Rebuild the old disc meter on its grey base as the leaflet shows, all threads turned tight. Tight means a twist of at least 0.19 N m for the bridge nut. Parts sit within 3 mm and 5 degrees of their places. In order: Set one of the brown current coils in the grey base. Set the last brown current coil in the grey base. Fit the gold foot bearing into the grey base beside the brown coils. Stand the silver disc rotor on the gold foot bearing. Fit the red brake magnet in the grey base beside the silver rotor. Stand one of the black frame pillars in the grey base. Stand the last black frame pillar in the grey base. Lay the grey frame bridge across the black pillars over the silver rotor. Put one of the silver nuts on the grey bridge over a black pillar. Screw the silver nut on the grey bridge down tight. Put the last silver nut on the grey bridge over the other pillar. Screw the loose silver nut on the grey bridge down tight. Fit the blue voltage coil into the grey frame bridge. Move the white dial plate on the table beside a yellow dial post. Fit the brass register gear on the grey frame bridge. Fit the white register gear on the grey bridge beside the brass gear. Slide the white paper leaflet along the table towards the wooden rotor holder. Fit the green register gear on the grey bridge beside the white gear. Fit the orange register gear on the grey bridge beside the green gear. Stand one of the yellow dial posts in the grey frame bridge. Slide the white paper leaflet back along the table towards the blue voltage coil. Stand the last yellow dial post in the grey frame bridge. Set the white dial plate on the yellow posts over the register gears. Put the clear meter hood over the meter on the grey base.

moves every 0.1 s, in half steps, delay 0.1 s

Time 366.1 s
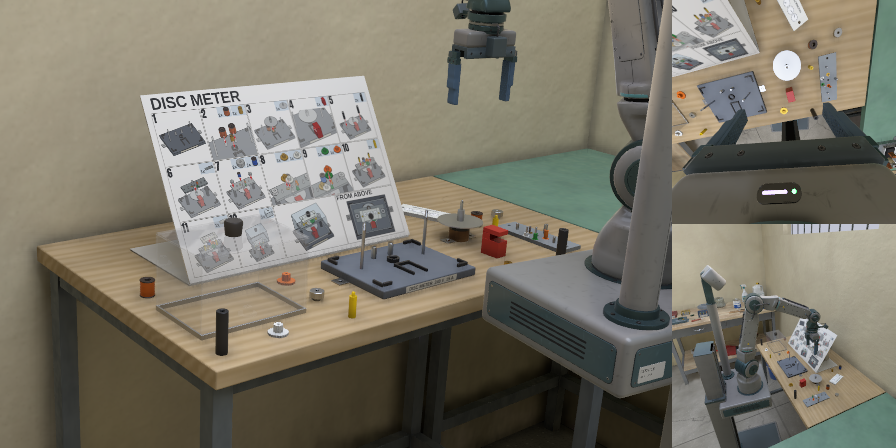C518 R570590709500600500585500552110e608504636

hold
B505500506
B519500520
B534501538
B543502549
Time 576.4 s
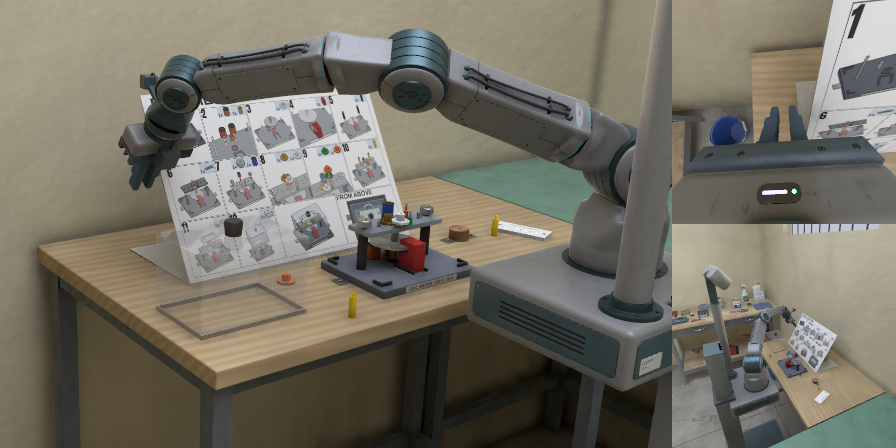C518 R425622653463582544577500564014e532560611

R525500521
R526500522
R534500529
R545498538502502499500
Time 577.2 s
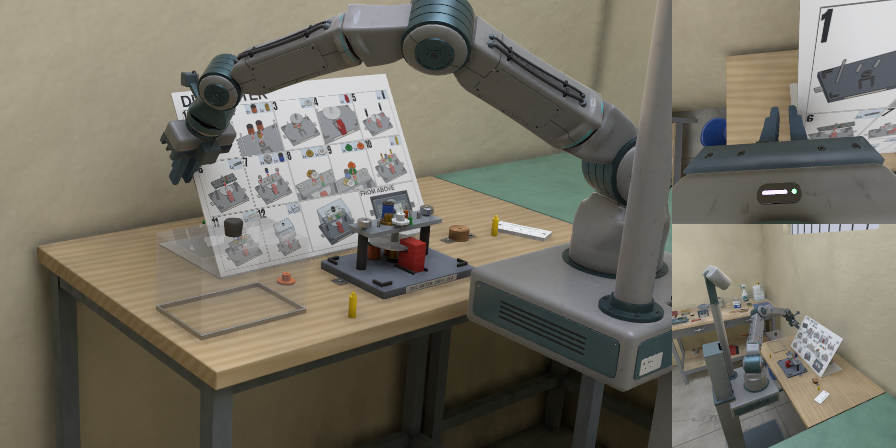C518 R442623667463582544577500564013e540545611

R558498551
R559498549e523464512
R559500549
R559500549
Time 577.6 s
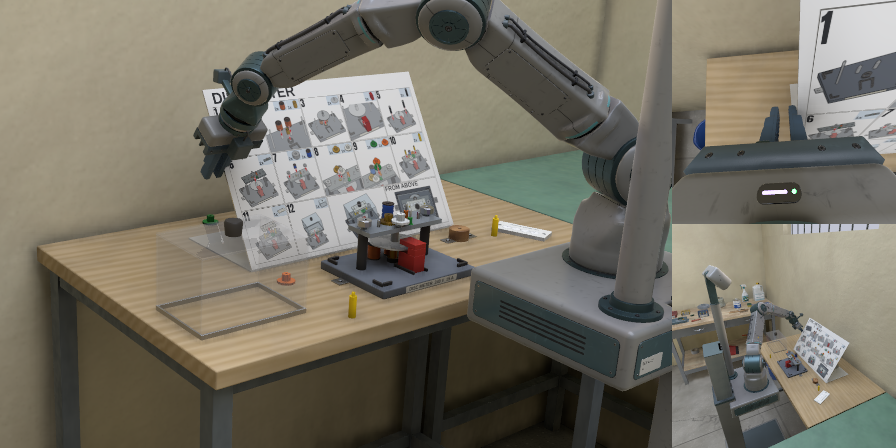C518 R454622677463582544577500564013e545537614

R559500549
R559498549
R559500549
R558500548
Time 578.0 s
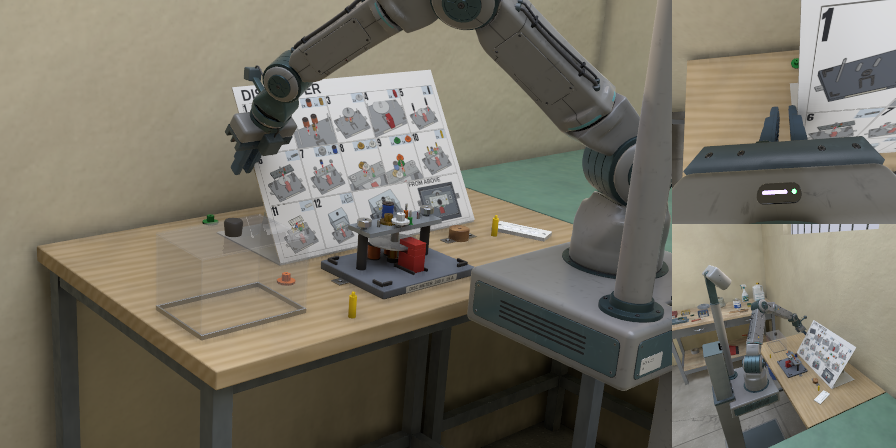C518 R466622687463582544577500564013e551530619

R558500548
R553500545
R546498540
R534500529
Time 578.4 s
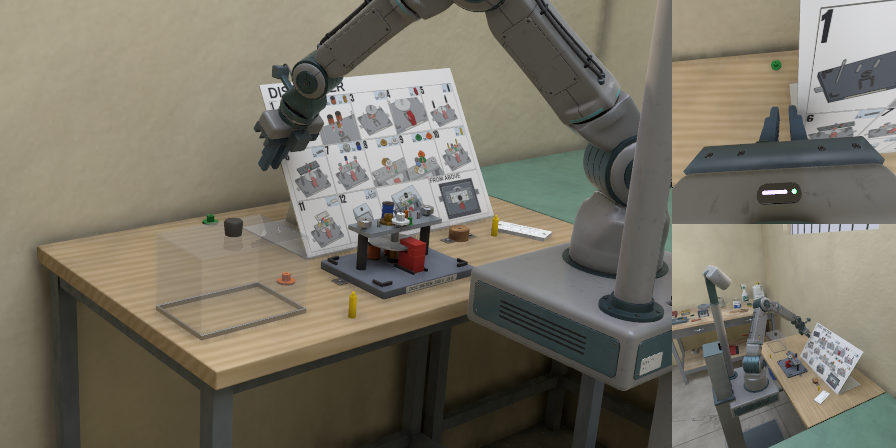C518 R476623696463582544577500564013e555525626

R523500518
R507498502
R495492491
R492478478
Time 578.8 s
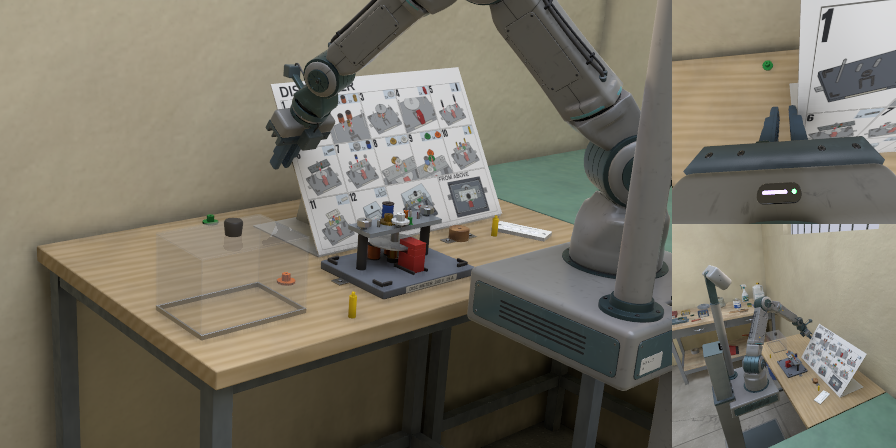C518 R479622697463582544577500564014e557524627

R498466470
R506458466
R510460471
R506474482
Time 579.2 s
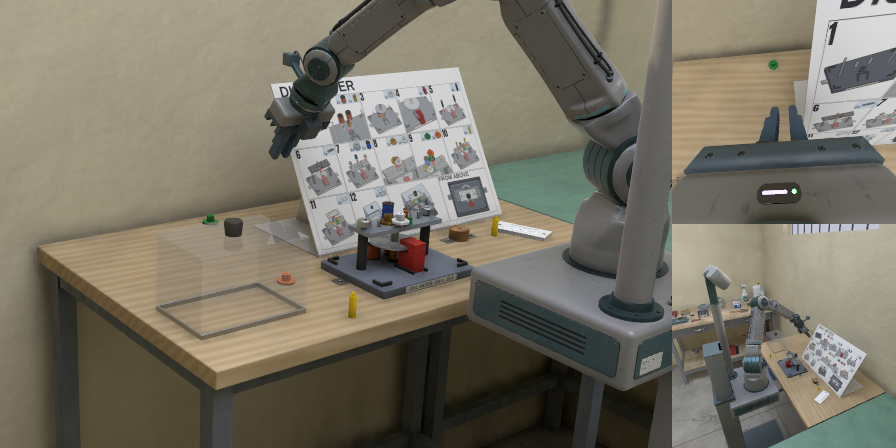C518 R479614691463582544577500564014e561521621

hold
hold
hold
R490504503498500501500
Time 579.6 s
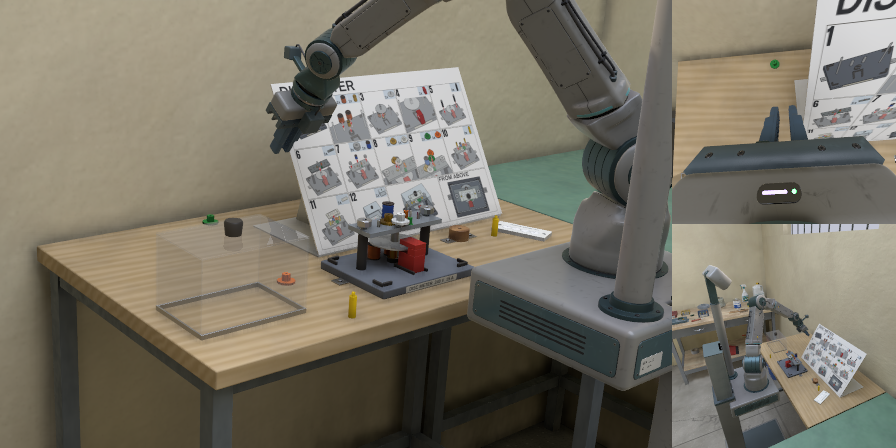C518 R480613690464582544577499564014e562520621

R477508506
R454502504500502500500
R438496500500504500500
R423498507501508502500
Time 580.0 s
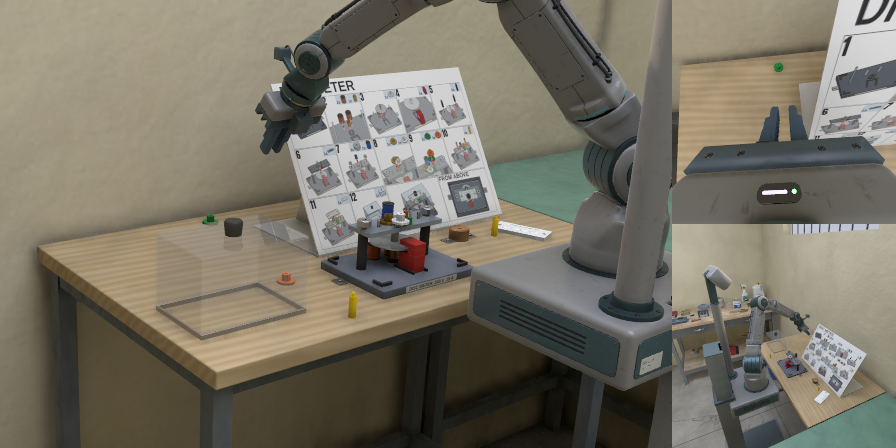C518 R471614691464582544578500563014e557525621

R415510526501510502500
R413524546500512500500
R417532559500512500518
R430540572500512500500
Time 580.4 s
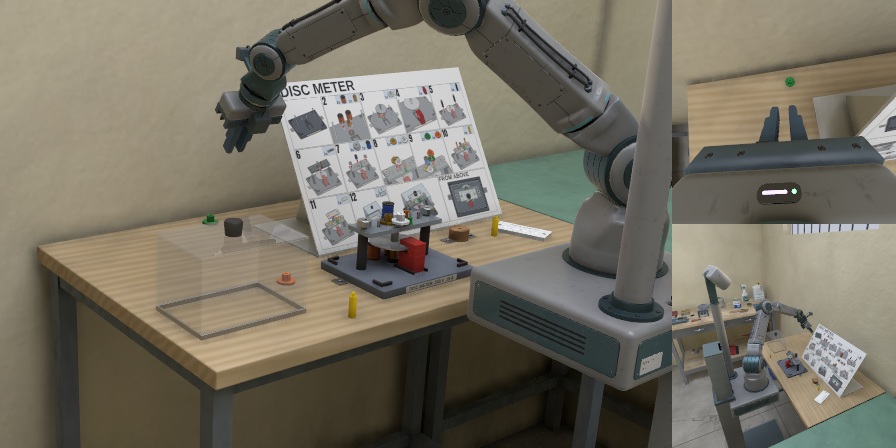C518 R454617699468582548583500556025e542540627

R440548578498512501500
R456560581497514500500
R470572577496514498500
R483586561496512498500
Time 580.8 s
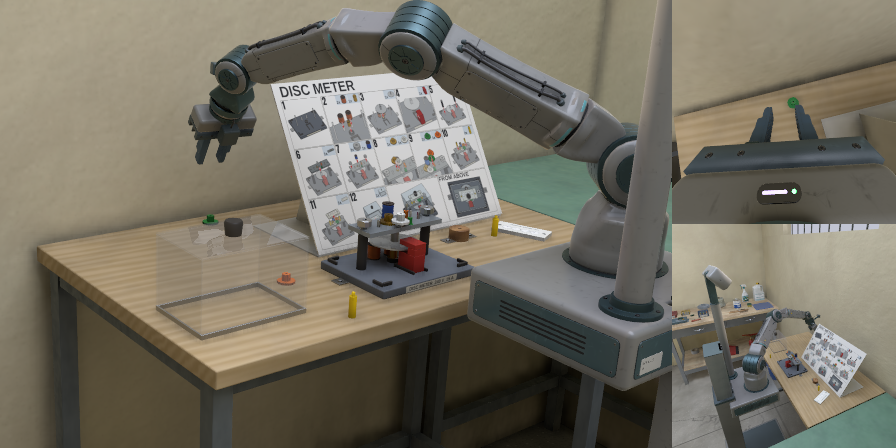C518 R444629715474583549588500548032e532560641

R492594543494510499500
R496590524497508500500
R499578511497506500500
R500554503
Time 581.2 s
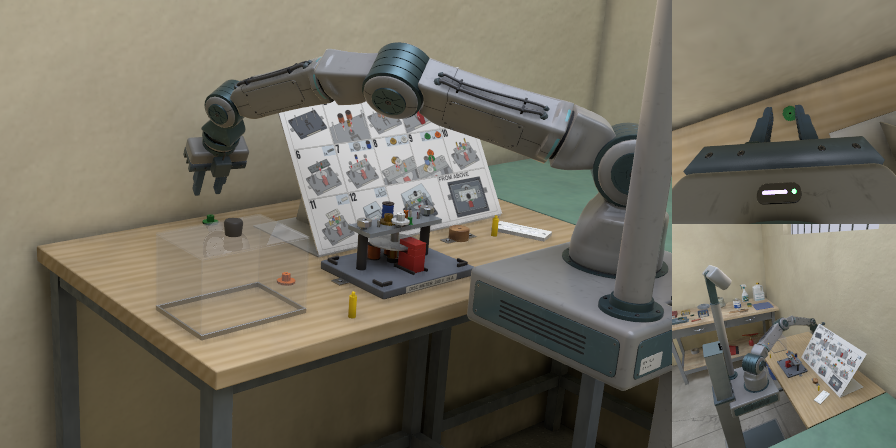C518 R443648721478585548591500542032e528575648

R501534502
R500516500
hold
hold
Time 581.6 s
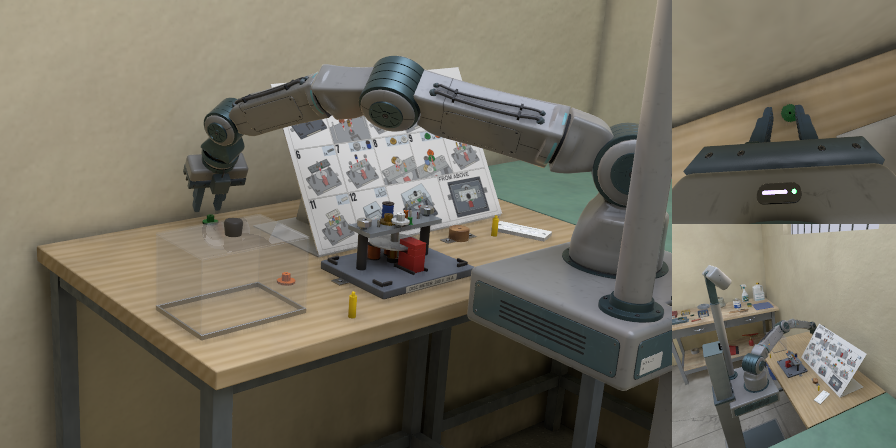C518 R443652721478585548591500542032e528578649

hold
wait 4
R504510505502500499500
R511522509
R511528509
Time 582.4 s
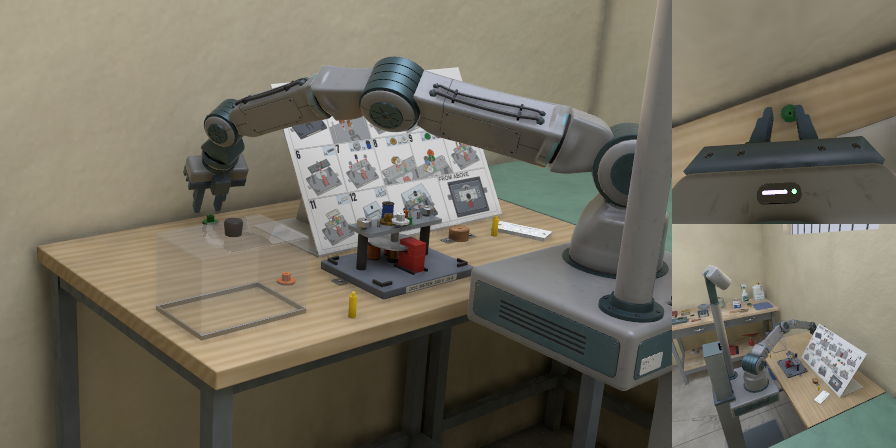C518 R444654722478585548591500542032e528578649

R508524506
R503514503
R501506502
hold
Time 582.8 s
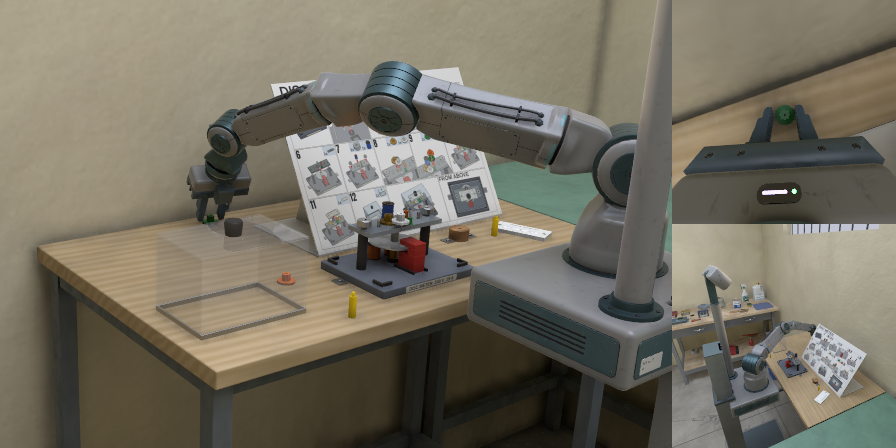C518 R444658723478585548591500542032e527580650

hold
R500498500500500500478
hold
hold
hold
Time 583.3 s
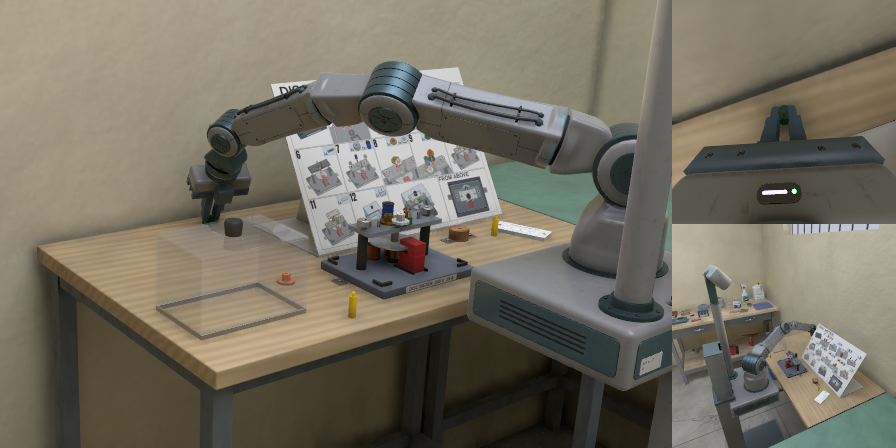C518 R444658723478585548591500542012e527580650

R500498500
R500486500501500502497
R500468500
R500442497500502500500
R499422496
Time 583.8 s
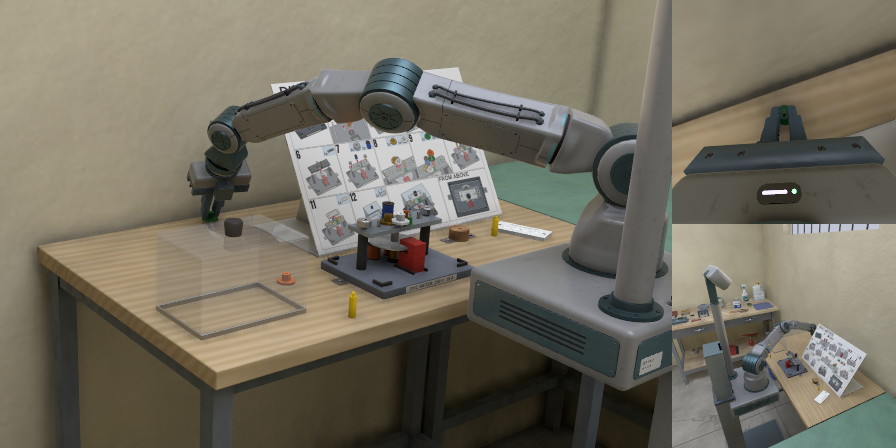C518 R444653723478584549591500542012e528576649

R498402491500506500500e507460484
R500392484501510502500
R499390474501512502500
R503394466503514500500
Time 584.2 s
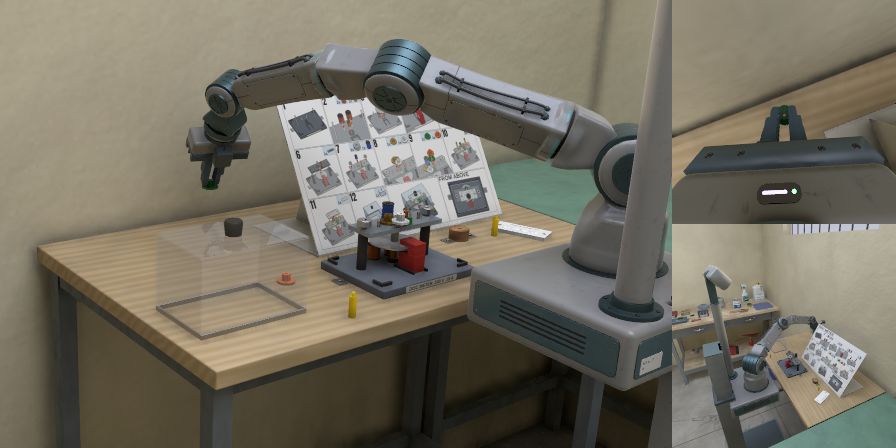C518 R444633720480584550593500537012e530567645

R514404454502516499500
R525412443502516499500
R548428436501518502500
R568442438501518502500
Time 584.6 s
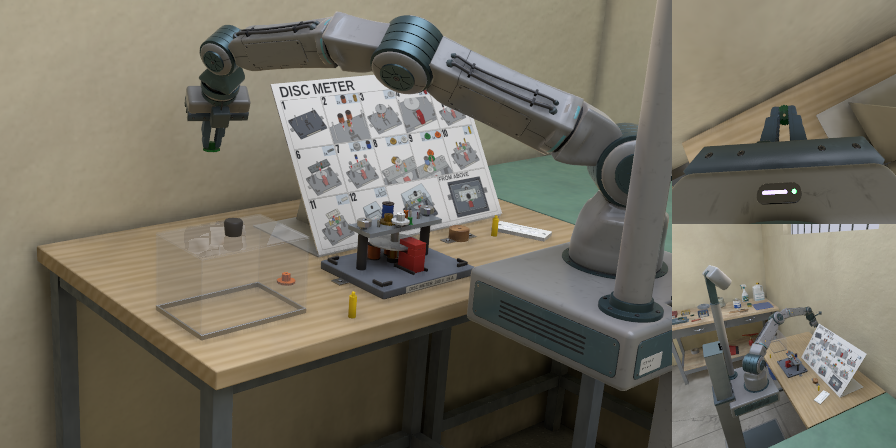C518 R448614710485584553596500527012e533555634

R586460441502516499500
R596472449502516499500
R604482453502518499500
R606488456500518500500
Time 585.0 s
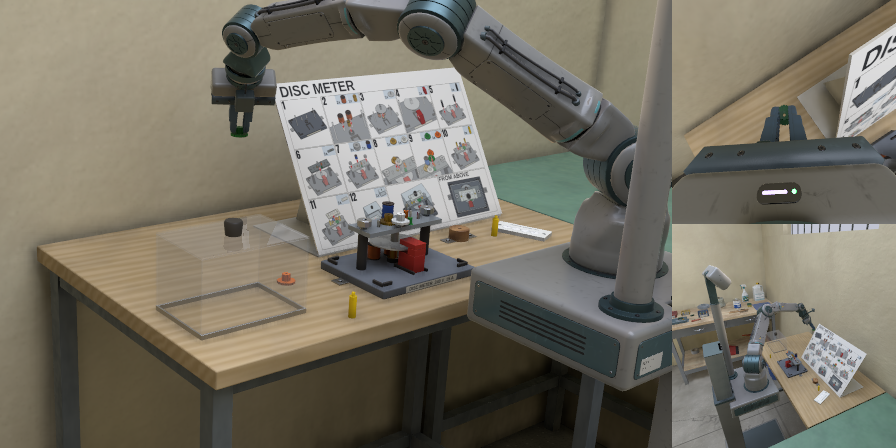C518 R465606699491583555599500516012e544539617

R608492457500516500500
R609496462499516498500e558456441
R610498463499518498500e559462446
R610498463499518498500
